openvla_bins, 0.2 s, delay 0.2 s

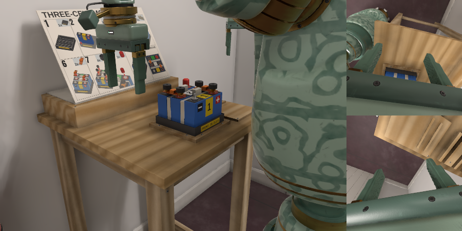R 226 -210 927, 1 93 36, -100 -1 5, 80. L -100 -66 593, 3 93 36, -74 -22 63, 80. Base. Camera 336, -2 -93 -36

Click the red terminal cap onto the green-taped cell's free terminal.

128 128 128 128 128 128 186 128 128 128 128 128 128 185 128 128 128
